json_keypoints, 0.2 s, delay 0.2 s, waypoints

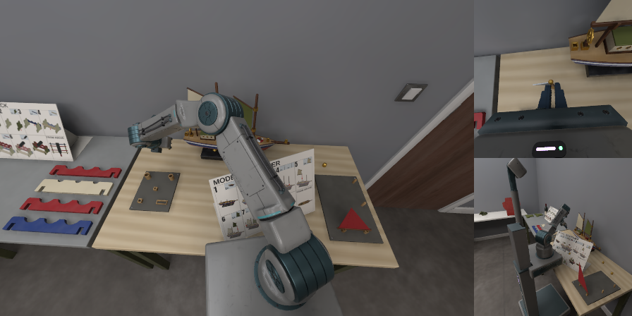R 635 391 159, 56 -12 -82, -21 -98 0, 7. Base. Head -7 51. Camera -1 140 801, 62 -8 -78, -13 -99 0
{"arm": {"points": [568.1, 405.5, 257.8, 638.2, 404.2, 159.5, 632.6, 378.1, 159.5]}, "base": [0.0, 0.0, 0.000], "head": [-0.129, 0.889]}

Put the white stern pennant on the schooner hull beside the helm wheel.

{"arm": {"points": [640.0, 344.5, 297.3, 710.1, 341.1, 199.4, 706.5, 321.5, 199.6]}, "base": [0.0, 0.0, 0.001], "head": [-0.129, 0.887]}
